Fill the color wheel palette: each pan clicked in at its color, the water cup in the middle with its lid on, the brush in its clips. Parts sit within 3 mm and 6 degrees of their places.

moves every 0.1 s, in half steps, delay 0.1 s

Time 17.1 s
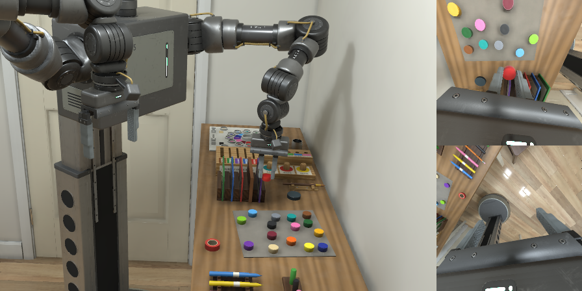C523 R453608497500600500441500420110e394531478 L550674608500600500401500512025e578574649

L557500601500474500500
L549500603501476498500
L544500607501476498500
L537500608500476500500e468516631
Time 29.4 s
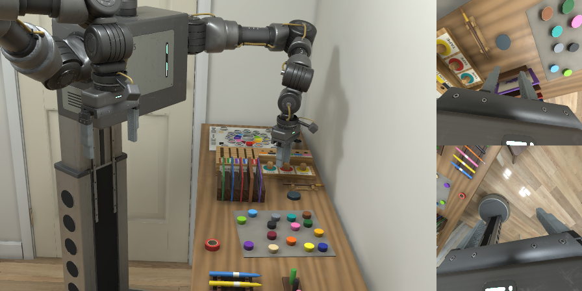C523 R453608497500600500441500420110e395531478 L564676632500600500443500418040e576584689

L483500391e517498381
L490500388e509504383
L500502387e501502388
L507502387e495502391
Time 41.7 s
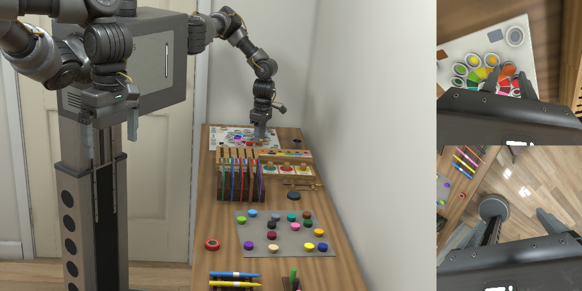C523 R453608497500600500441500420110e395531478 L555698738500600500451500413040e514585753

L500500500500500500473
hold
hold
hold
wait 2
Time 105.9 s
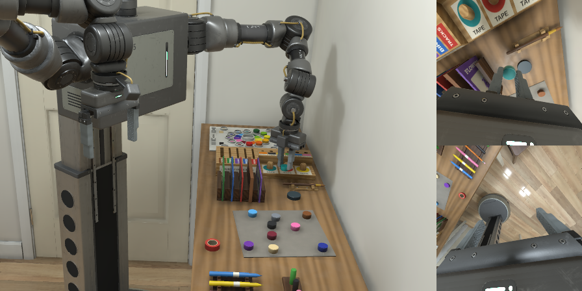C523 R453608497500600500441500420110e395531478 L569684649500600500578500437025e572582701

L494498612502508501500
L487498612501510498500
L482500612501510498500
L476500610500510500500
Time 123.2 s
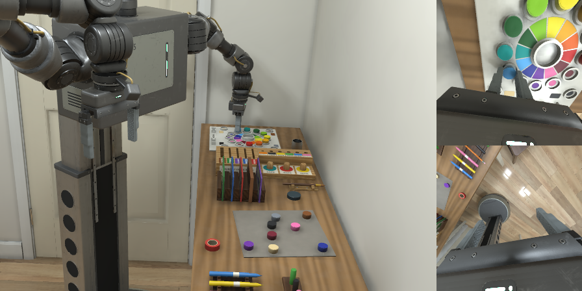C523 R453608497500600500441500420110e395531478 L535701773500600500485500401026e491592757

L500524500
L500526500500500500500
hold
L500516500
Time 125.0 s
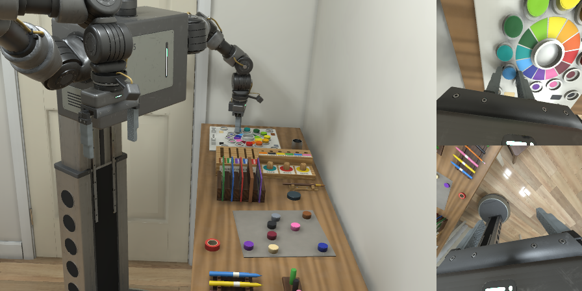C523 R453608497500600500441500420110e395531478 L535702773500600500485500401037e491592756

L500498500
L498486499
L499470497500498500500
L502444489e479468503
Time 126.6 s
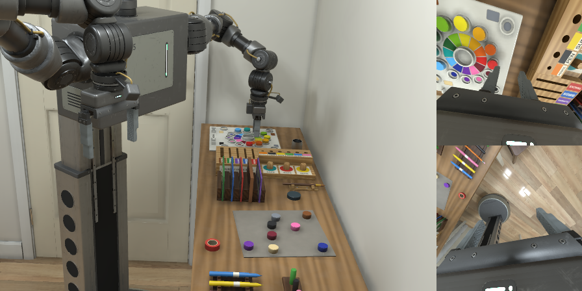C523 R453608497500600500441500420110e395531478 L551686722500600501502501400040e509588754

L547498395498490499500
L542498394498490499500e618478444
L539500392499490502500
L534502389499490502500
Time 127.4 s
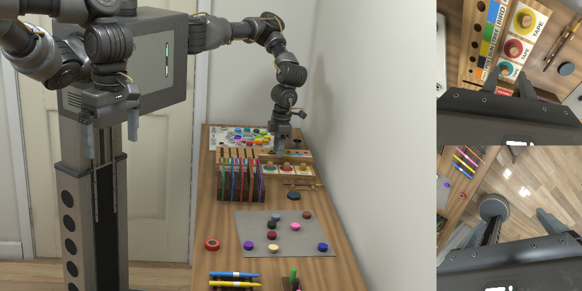C523 R453608497500600500441500420110e395531478 L567687677500600500517500401040e555585726

L513500388500490500500
L507500387498492499500e561502394
L501498388498492499500e553498392
L502498386500490500500e547500386
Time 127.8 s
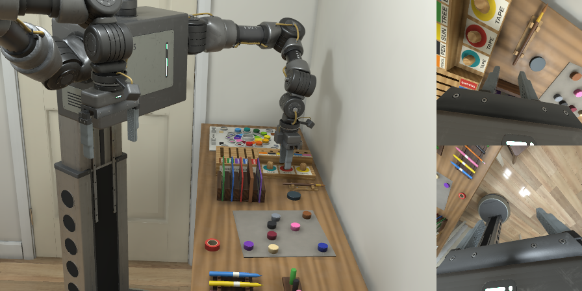C523 R453608497500600500441500420110e395531478 L570687653500600500524500403040e570585704

L504500387500490500500e538502385
L510500386500490500500
L516498387500490500500
L521500386500490500500
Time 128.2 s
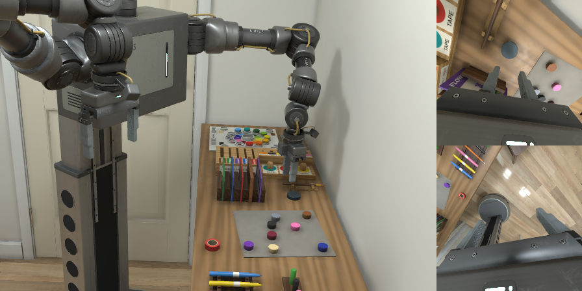C523 R453608497500600500441500420110e395531478 L571686629500600500530500405040e578586680

L525500388498490499500
L527500388498490499500
L529498389500492500500
L529498389500492500500
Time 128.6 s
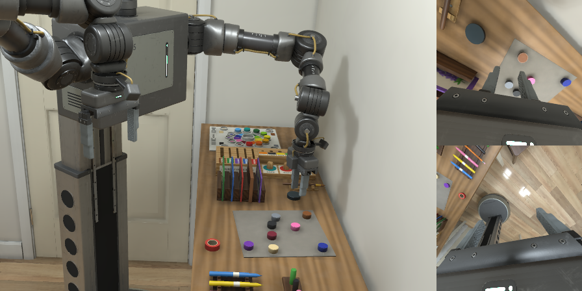C523 R453608497500600500441500420110e395531478 L576687605500600500538500407040e579587658

L529500389498490499500
L529500389498490499500e474504390
L528500390498490499500
L529502393498490499500
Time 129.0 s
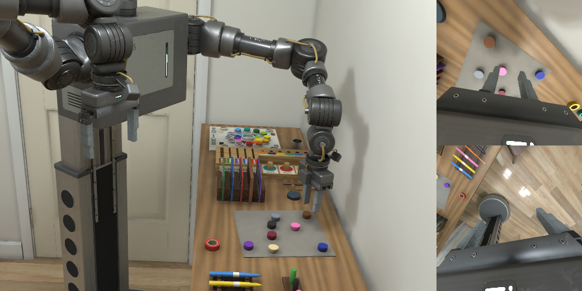C523 R453608497500600500441500420110e395531478 L581687582499600500544501410040e575589635

L527512399500492500500
L522528422501494498500
L513540452499496497500
L507540478
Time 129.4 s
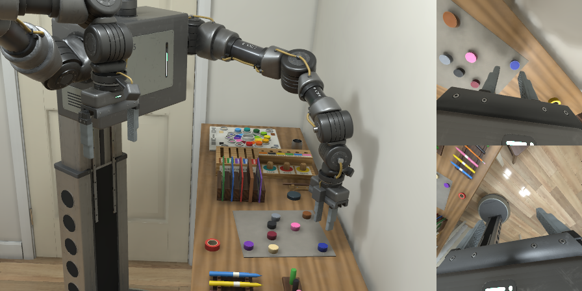C523 R453608497500600500441500420110e395531478 L586689561499600500549501413040e564593611

L505530496
L503518502
L501510503
hold
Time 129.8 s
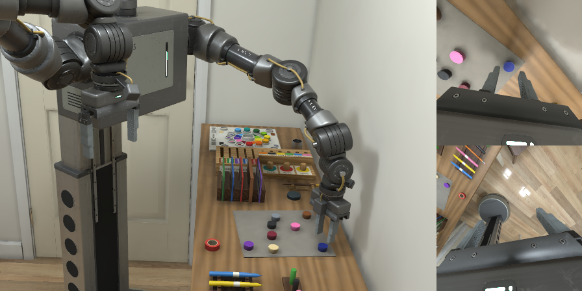C523 R453608497500600500441500420110e395531478 L587696558500600500550500413040e559599606

hold
hold
hold
hold
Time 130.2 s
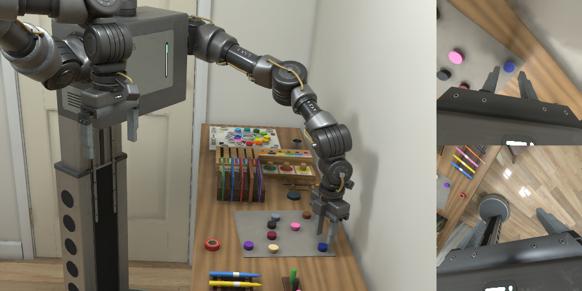C523 R453608497500600500441500420110e395531478 L587696558500600500550500413040e559599606

hold
L502512501
L502526504
L501532503
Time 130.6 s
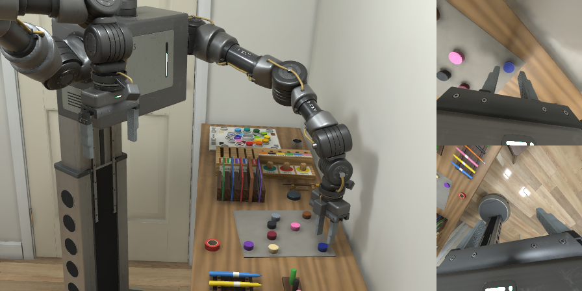C523 R453608497500600500441500420110e395531478 L587697558500600500550500413040e558600606

L500530500
L500522500
L500512500
L500504500
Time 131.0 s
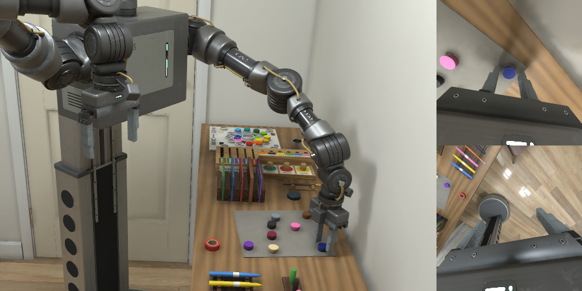C523 R453608497500600500441500420110e395531478 L587703559500600500550500413040e555605604

hold
L500500500500500500460
hold
hold
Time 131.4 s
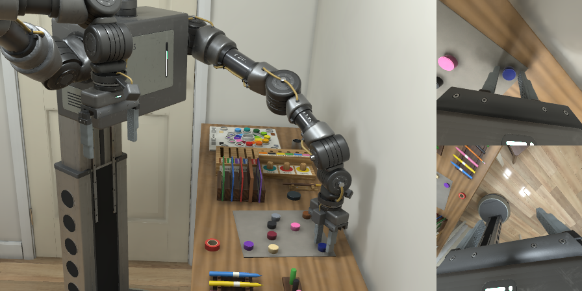C523 R453608497500600500441500420110e395531478 L587703559500600500550500413034e555606603

hold
hold
hold
L500486500
L501468503
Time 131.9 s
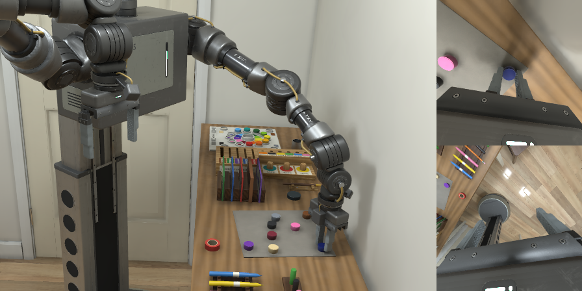C523 R453608497500600500441500420110e395531478 L587703559500600500550500413026e554606603

L498440511
L491422525
L484428556e568434592
L474452587e567450608
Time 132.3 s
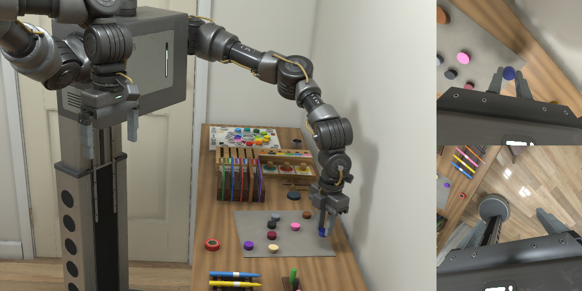C523 R453608497500600500441500420110e395531478 L586690562501600500550499413026e563596611

L468474608
L466486611
L466492611
L465494613
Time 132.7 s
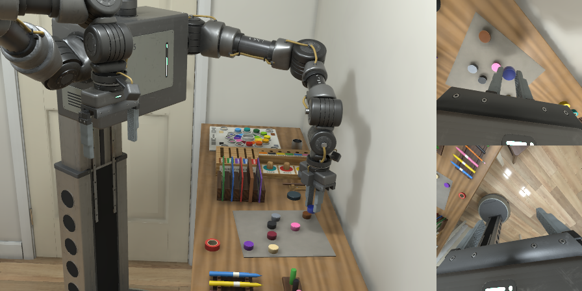C523 R453608497500600500441500420110e395531478 L580685583501600499550499413026e575589634

L465498613
L466500611
L465500613e504492604
L467500614
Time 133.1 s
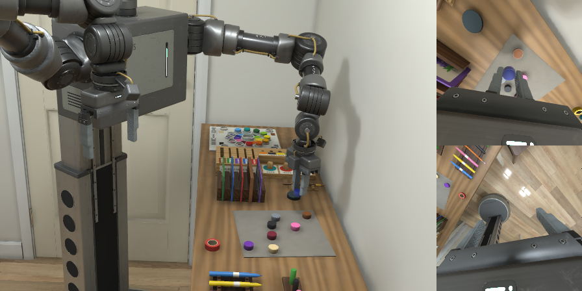C523 R453608497500600500441500420110e395531478 L574684606501600500550499413026e579588658

L474500611
L480500612
L488500615
L496502616
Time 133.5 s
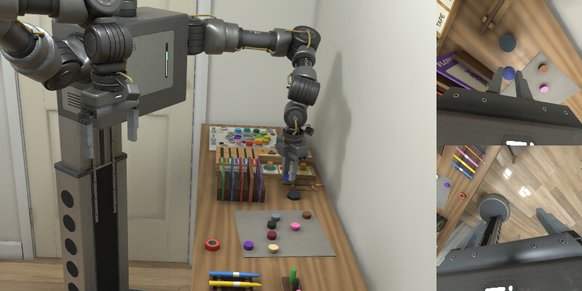C523 R453608497500600500441500420110e394531478 L569684630500600500550500413026e578587680

L502502614
L504500615
L499500615e444488609
L493500613
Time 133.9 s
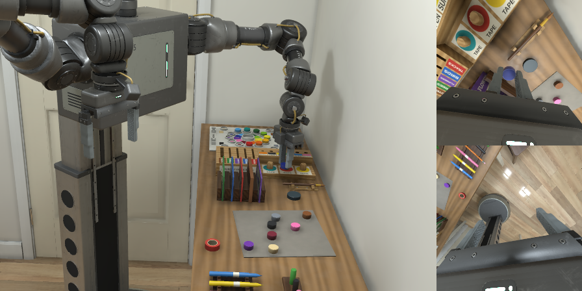C523 R453608497500600500441500420110e394531478 L570684654500600500550500413026e570587705

L485498611
L480498612
L475500612
L471500611
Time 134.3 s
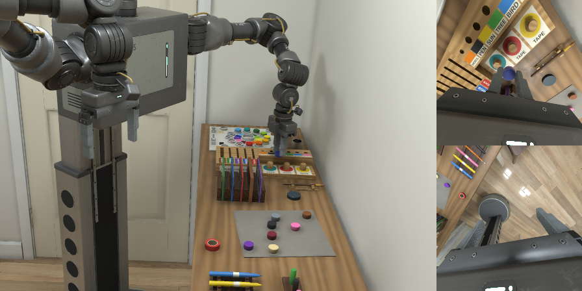C523 R453608497500600500441500420110e395531478 L566684681500600500550500413026e550585731

L467500607
L461500608
L454500604e395494559
L445500600e391492555
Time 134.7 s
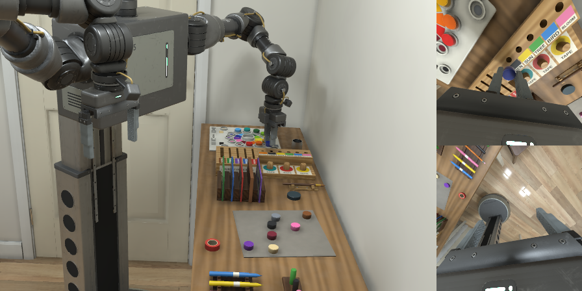C523 R453608497500600500441500420110e395531478 L560684701500600500550500413026e535583743

L436500595e386492547
L431500592e387490538
L431500592e390486533
L436498592e397482521
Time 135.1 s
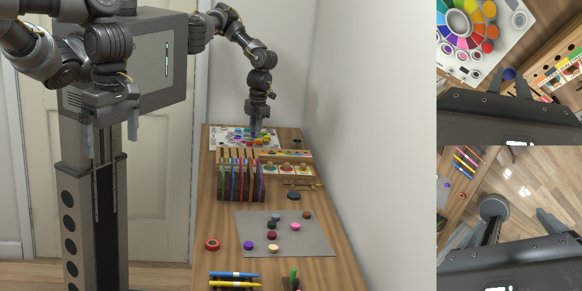C523 R453608497500600500441500420110e395531478 L546685721500600500550500413026e511582754

L442498598e404484514
L449500600e420486507
L458500606e432486503
L464502607e451488500
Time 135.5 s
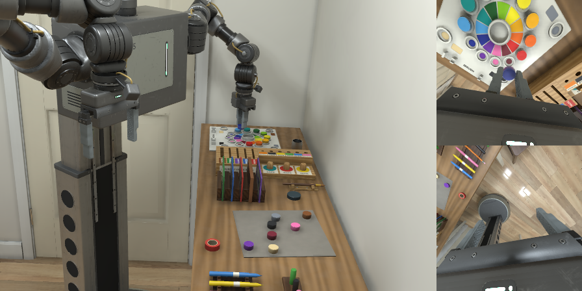C523 R453608497500600500441500420110e395531478 L534684745500600499550500413026e487577757

L467510607e465494499
L471520600e481504500
L480538570e492524502
L491552534
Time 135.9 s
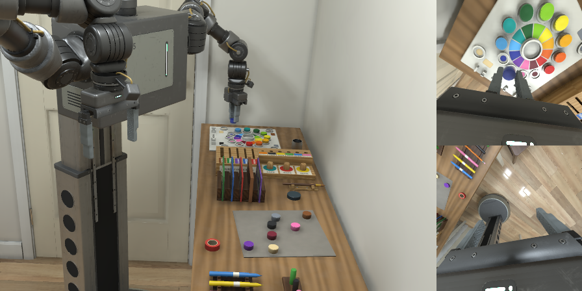C523 R453608497500600500441500420110e395531478 L529687763500600499550499413026e483577757

L498546511
L501530503
L501516498
L499508497
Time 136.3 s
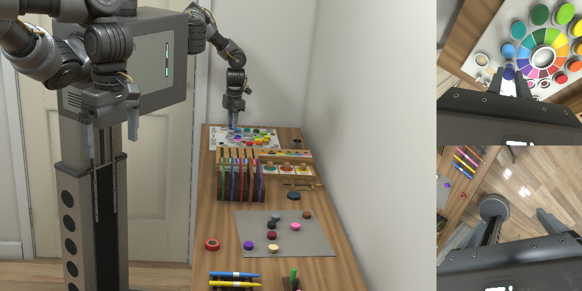C523 R453608497500600500441500420110e395531478 L528696766500600500550500413026e484583757

hold
hold
hold
L500508500
L500516500
